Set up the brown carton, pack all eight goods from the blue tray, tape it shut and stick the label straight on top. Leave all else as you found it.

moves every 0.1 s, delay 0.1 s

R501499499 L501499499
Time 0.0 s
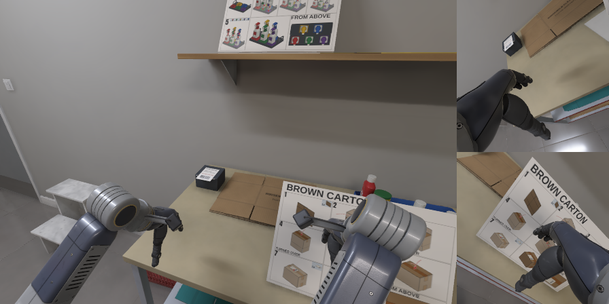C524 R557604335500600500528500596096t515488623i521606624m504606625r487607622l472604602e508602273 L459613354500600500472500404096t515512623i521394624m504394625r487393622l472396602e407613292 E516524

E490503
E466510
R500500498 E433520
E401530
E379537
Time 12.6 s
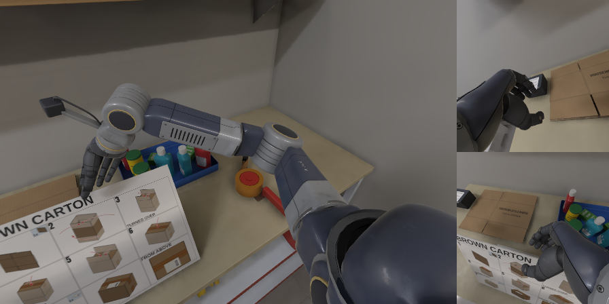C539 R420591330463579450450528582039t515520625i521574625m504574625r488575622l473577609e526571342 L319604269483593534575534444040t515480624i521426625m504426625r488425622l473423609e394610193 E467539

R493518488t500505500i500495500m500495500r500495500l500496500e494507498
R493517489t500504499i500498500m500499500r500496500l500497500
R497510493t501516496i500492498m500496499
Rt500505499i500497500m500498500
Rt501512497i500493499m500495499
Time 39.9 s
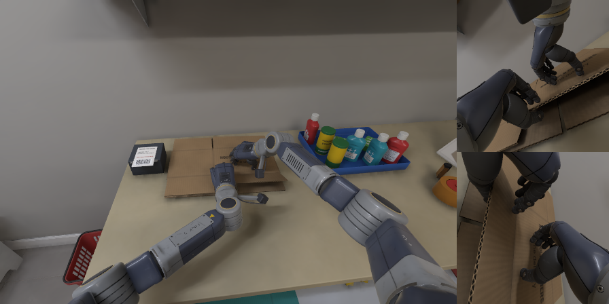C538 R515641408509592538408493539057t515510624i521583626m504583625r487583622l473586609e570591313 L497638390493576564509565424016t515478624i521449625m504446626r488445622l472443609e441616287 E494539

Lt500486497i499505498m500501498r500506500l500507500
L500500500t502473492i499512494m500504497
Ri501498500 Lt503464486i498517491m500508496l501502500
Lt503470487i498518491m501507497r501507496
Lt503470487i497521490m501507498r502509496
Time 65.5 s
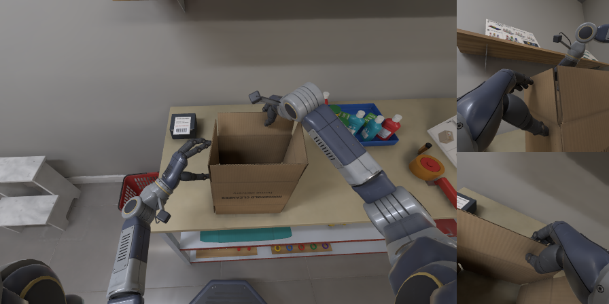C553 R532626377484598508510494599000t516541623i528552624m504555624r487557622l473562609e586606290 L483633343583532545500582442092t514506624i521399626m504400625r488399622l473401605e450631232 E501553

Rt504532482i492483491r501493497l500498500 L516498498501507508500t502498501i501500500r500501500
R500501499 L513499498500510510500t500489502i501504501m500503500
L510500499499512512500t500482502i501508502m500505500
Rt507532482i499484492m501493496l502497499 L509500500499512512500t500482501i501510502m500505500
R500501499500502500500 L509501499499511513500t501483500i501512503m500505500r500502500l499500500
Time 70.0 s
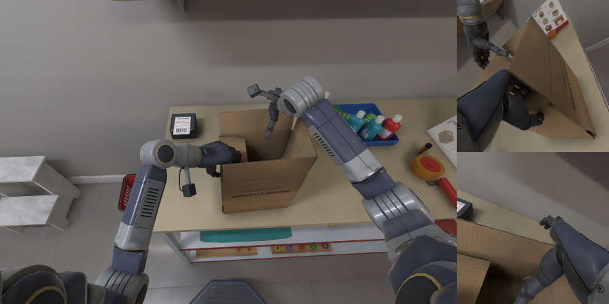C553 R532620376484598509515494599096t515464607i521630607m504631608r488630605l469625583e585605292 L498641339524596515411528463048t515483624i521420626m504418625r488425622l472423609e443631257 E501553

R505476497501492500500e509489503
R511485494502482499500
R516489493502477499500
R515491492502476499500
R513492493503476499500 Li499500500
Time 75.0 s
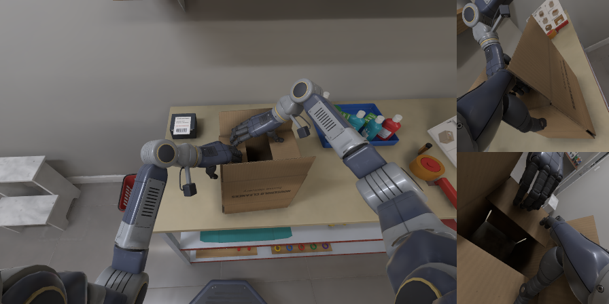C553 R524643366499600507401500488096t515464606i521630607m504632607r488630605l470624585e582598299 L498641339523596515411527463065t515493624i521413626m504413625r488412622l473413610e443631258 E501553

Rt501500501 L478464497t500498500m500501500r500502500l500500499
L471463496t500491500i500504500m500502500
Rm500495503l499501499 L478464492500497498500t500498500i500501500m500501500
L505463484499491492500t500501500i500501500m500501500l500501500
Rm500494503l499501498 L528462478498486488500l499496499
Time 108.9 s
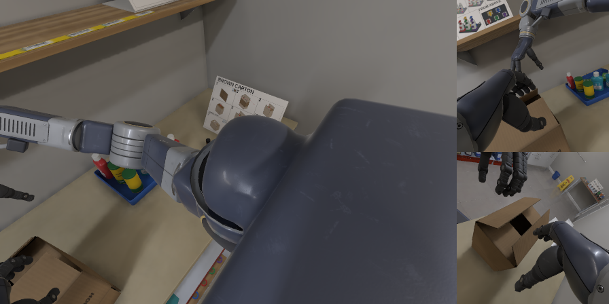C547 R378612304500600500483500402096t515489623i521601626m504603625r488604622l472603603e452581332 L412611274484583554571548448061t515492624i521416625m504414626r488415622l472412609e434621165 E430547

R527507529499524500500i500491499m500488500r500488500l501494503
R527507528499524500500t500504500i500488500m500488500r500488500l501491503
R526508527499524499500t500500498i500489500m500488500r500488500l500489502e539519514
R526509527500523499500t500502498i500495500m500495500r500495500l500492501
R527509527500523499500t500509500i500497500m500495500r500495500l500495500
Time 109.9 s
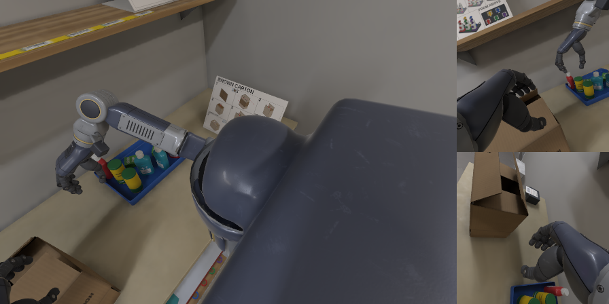C547 R405623335501600498412500453045t515516625i521575626m504577625r488578622l473580609e495605342 L412611274484583554571548448061t515492624i521416625m504414626r488415622l472412609e433621164 E430547

R527512526501523498500
R527513526501523498500
R527514525501523498500
R527515525501524498500
R526515525501524498500
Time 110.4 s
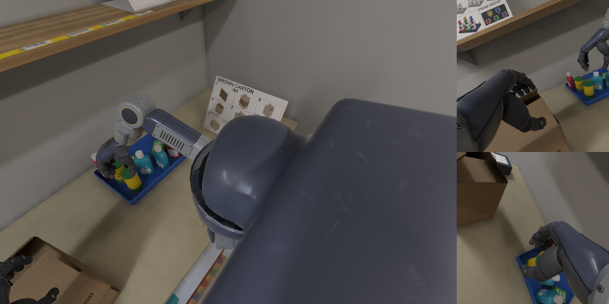C547 R420630351503600498400503496045t515517625i521577626m504577625r488578622l473580609e509614335 L411610274484583554571548448061t515492624i521416625m504414626r488415622l472412609e433621165 E430547

R526516524501523498500
R526517523502523498500e514511482
R527518523502523498500
R527518523502523498500
R527519523502524498500
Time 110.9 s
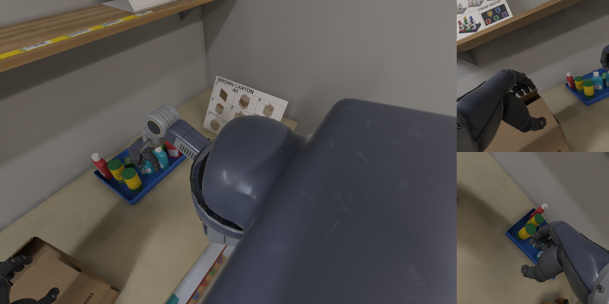C547 R434640364505600498408506540045t515517625i521577626m504577625r488578622l473580609e518621325 L411611274484583554571548448061t515492624i521416625m504414626r488415622l472412609e433621165 E430547

R528519523502524498500
R529520523502523498500
R530520523502523498500
R531520523503523498500e502506486
R532520524503523499500e502505488
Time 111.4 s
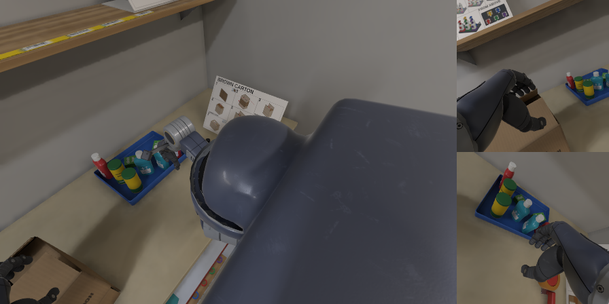C547 R450651378508600498435507576045t515517625i521577626m504577625r488578622l473580609e519627314 L411611274484583554571548448061t515492624i521416625m504414626r488415622l472412609e433621165 E430547

R533520524503524499500e500504489
R535519524503524499500
R538519525502523499500
R540519526502523500500
R542518526503524501500
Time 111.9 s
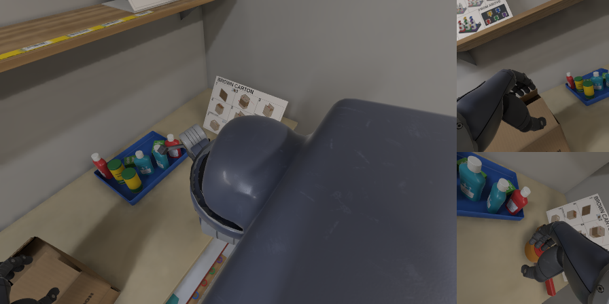C547 R469662392509600498475504597045t515517625i521577626m504577625r488578622l473580609e519629309 L411611274484583554571548448061t515492624i521416625m504414626r488415622l472412609e433621165 E430547

R544517526503524501500
R545517526503523501500e504496509
R545517525502523501500
R543517523502524502500
R538517521502523503500
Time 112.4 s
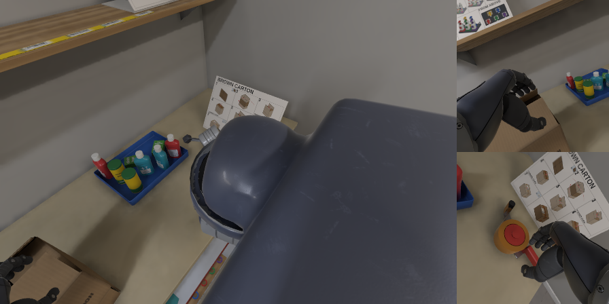C547 R493673407506600498520500598045t515517625i521577626m504577625r488578622l473580609e521628311 L411611274484583554571548448061t515492624i521416625m504414626r488415622l472412609e433621165 E430547

R531519516502523503500
R522521510501523503500
R512515505501517502500
R505506501501508501500
hold
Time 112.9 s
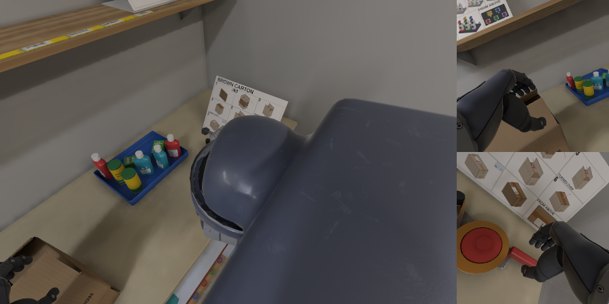C547 R507683415500600499557501582045t515517625i521577626m504577625r488578622l473580609e519624319 L411611274484583554571548448061t515492624i521416625m504414626r488415622l472412609e433621164 E430547

hold
hold
R500499499
R500502500
R501511502
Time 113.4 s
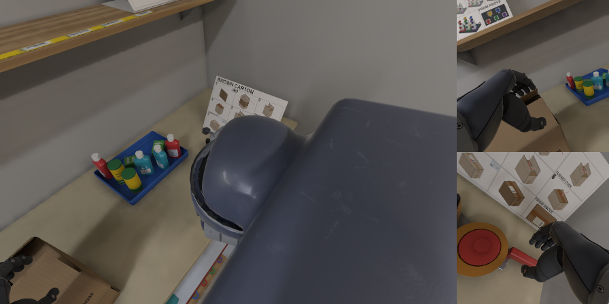C547 R507684415500600500559501581045t515517625i521577626m504577625r488578622l473580609e518624319 L411611274484583554571548448061t515492624i521416625m504414626r488415622l472412609e433621164 E430547

R502521503
R503526504
R502525504t500505500i500494500m500495500r500495500l500495500
R501520501
R501514499501499500500t500505500i500495500m500495500r500495500l500495500
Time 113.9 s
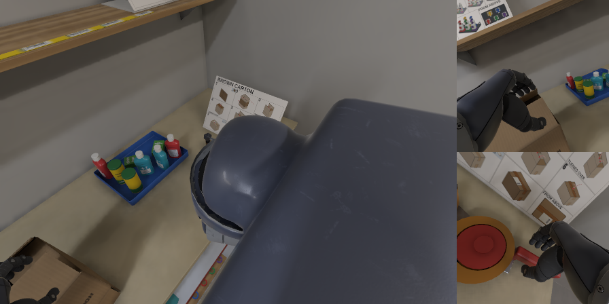C547 R508695417500600499559501581043t515518625i521575626m504576625r488577622l473579609e516623323 L411611274484583554571548448061t515492624i521416625m504414626r488415622l472412609e433621164 E430547

R501507498t500505499i500497499m500499499r500497500l500497500
Rt501514497i500492498m500496499
Rt500504500i500498500m500498500
Rt501508498i500495499m500497499r500494500l500494500
Rt501517495i499491498m500495499
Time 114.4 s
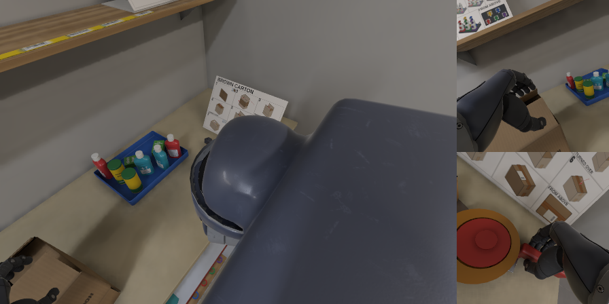C547 R508699417500600500558500581023t516530623i521566624m504570625r488571622l473573609e516622324 L411611274484583554571548448061t515492624i521416625m504414626r488415622l472412609e433621164 E430547

Rt503531486i499482494m500489497r500493500l500493500
Rt503530487i499481494
R500497500t504530486i500480493m500491497r500493498l500496500
R499490500i500480493r500492497l500498500e504498503
R497480502t504531486i499480493m501491498e505498502
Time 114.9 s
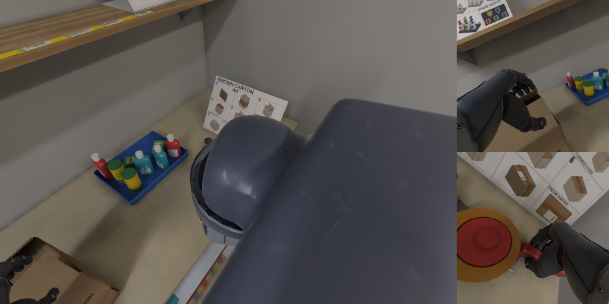C547 R508699417500600500558500581016t515533623i521564625m504565624r488566622l473566609e516622324 L411611274484583554571548448061t515492624i521416625m504414626r488415622l472412609e433621164 E430547

R494470504t503532485m501492498r500495498l500499500
R490463506t503533484m500493498r501497499l500498500
R486457509
R482455513
R478458516i500480492r500498500l500498500
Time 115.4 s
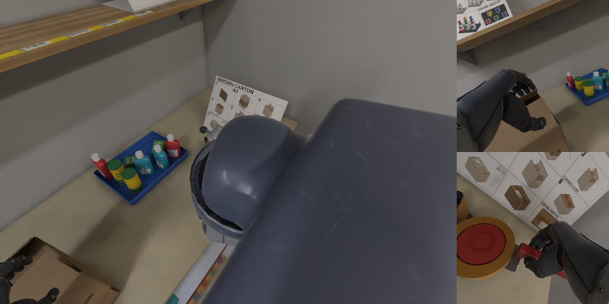C547 R504686420500600500558500581016t516532623i520563625m504563624r488563621l473563609e517621325 L411611274484583554571548448061t515492624i521416625m504414626r488415622l472412609e433621164 E430547

R475462517
R472466519
R473466518
R484458510e493482519
R496454502e503489511
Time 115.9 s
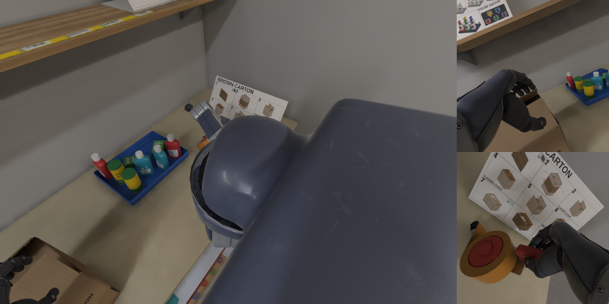C547 R489664431500600500558500581016t516532623i520564625m503563624r488563621l473561609e509612337 L411611274484583554571548448061t515492624i521416625m504414626r488415622l472412609e433621164 E430547

R502470498e504494506
R502489498e501497503
R502497499
hold
hold
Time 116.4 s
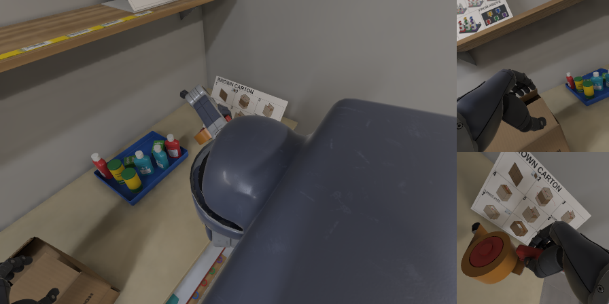C547 R488652432500600500558500581016t516533623i520564625m503563624r488563621l473561609e510608340 L411610274484583554571548448061t515492624i521416625m504414626r488415622l472412609e433621164 E430547

R500497498
R500496497t501532484m501494498
hold
hold
hold
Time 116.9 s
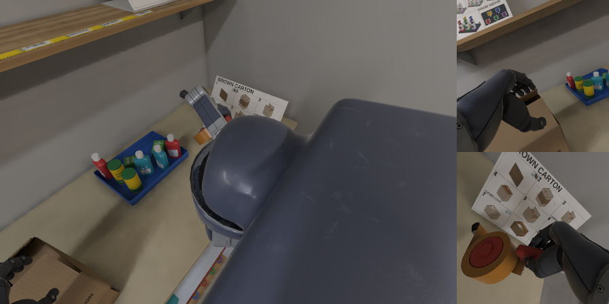C547 R488652431500600500558500581016t516533623i520564625m504564624r488563621l473561609e511609340 L411611274484583554571548448061t515492624i521416625m504414626r488415622l472412609e433621164 E430547

hold
R499496498501499501500 L499500501499500499500t500501500i500499500r500499500l500499500
R498490497502494501500 L492500513496501495500t500509500i500490500m500491500r500490500l500494498e472488519
R497483497504489501500 L485499528493502490500t500515500i500485500m500486500r500487500l500489496e453474534
R494479496506486500500 L482496538492503488500t500512500r500488500l500490496e450466544
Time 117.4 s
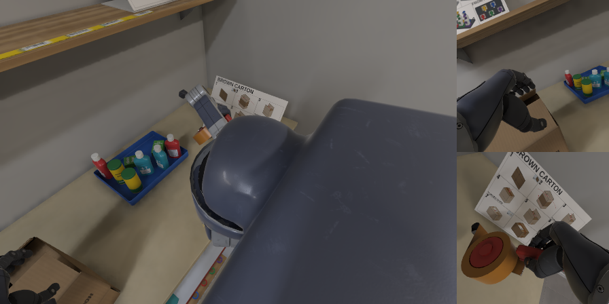C547 R487650431500600502553499585016t516533623i520564625m504564624r488563621l473561609e511609340 L409611279489586550573541446073t515497625i521409626m504409626r488409622l472408608e428619167 E430547

R490476495506483500500 L481493545492502487500e457463550
R487475493506482500500 L481491548492503485500
R485473492507482501500 L482490548494504483500
R483474491507481501500 L487492537497504486500
R482474490507481500500 L494495516500502493500
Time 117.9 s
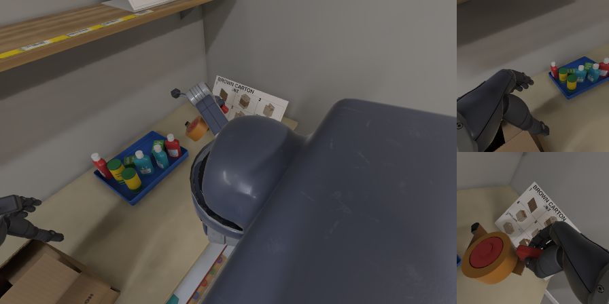C547 R480637429499599513523487596016t516533623i520564625m504564624r488563621l473561609e517613334 L400608303517591537577511437091t515506625i521400625m504401626r488400622l472400605e407599193 E430547

R481475489507482500500 L498498501
R482476489507482501500
R482478489507482500500
R482479491507482500500e508499499
R482481491507482500500e509498500
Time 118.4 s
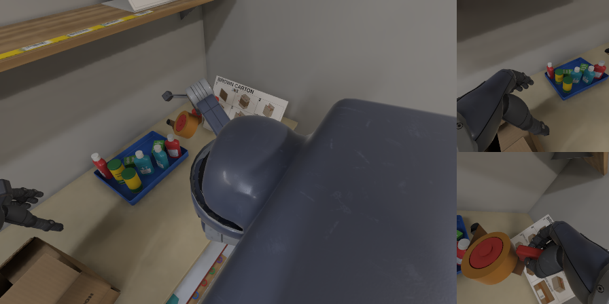C547 R469626425494597525488474596016t516533623i520563625m504564624r488563621l473561609e521616331 L399607306521590537576509436091t515506625i521400625m504401626r488400622l472400605e406597198 E430547

R484482491507482500500
R484482490507482500500
R485482490507482500500
R486483490507482500500
R487484490507482500500
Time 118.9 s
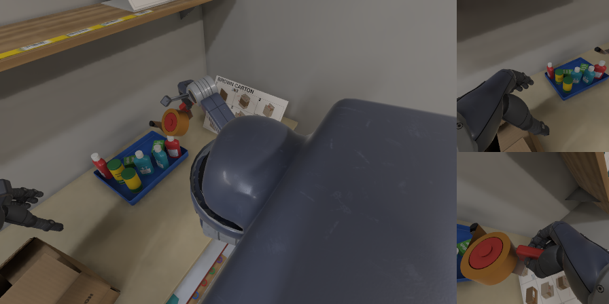C547 R459617421486593534456463582016t516533623i520563625m504564624r488564621l473561609e525615330 L399607306521590537576509436091t515506625i521400625m504401626r488400622l472400605e406597198 E430547

R487486490507482500500
R488487490507482500500e510492504
R489487491507482500500
R490487491507482500500
R490488490507482500500
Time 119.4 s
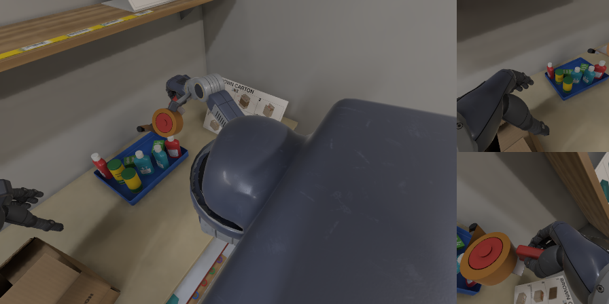C547 R452610417475588540431455557016t516533623i520563625m504564624r488564621l473561609e530612331 L399607306521590537576509436091t515506625i521400625m504401626r488400622l472400605e406597198 E430547

R491487490507482500500
R492489491506482500500
R492489491506481500500t501532485i500479491r500498500
R492490490507481500500
R493489491507482501500
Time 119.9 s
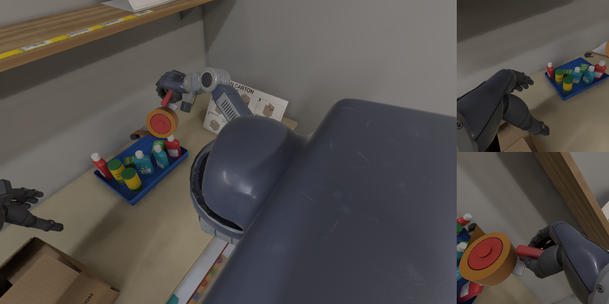C547 R446605413462583540416451523016t515532623i520563625m504564624r488564622l472562609e532608334 L399607306521590537576509436091t515506625i521400625m504401626r488400622l472400605e406597198 E430547

R493490491506482500500
R493490491506482500500
R494491491507482500500
R495492491507481500500
R495492491507481500500e492486513
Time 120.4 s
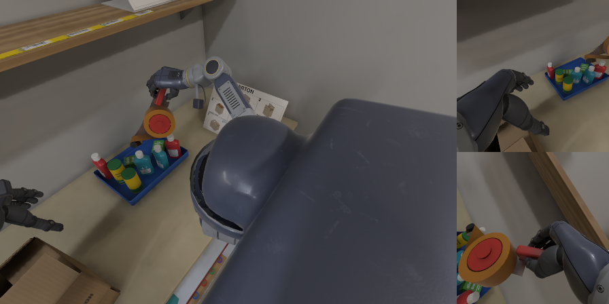C547 R441601409449579535414451487016t515532623i521563625m504564624r488565622l472562609e529604339 L399607306521590537576509436091t515506625i521400625m504401626r488400622l472400605e407597198 E430547

R495491491507482500500e492485514
R496492491507482500500e490485514
R495492491507482500500
R496492492507482500500
R496492492507482500500
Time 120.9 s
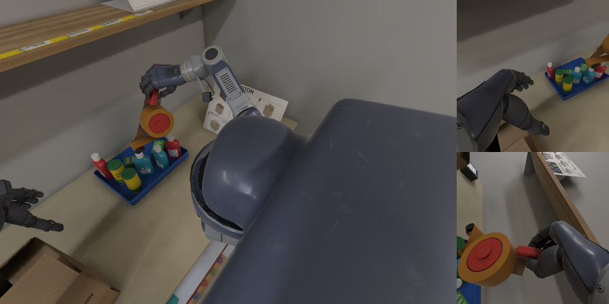C547 R437598405439575526425456451016t515532623i521563625m504564624r488565622l472562610e524597345 L399607306521590537576509436091t515506625i521400625m504401626r488400622l472400605e406597198 E430547

R496493492507482500500
R497493492507482500500
R497492492507482500500
R497492492507483499500
R497493492507483499500
